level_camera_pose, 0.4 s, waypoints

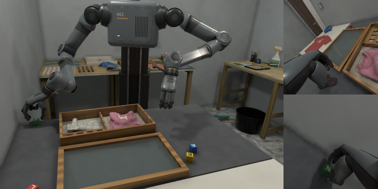R -506 495 936, -9 100 -1, -97 -9 -24, 44, tips 17 17 124, 26 77 125, 6 77 124, -13 40 67. L 116 391 919, -9 100 1, 10 0 99, 33, tips 17 -22 124, 26 -71 124, 6 -71 125, -15 -71 121. Base. Camera 541, 1 36 93, 100 -4 0
R374624484491600499403491476044t500500500i500500500m500500500r500500500 L529598480491600501510500599033t500500500i500500500m500500500r500500500 B500500500

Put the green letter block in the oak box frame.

R373628484491600499404491475044m500501500r500500499 L529598480490599500509501600034t500501500m500500499r500499500
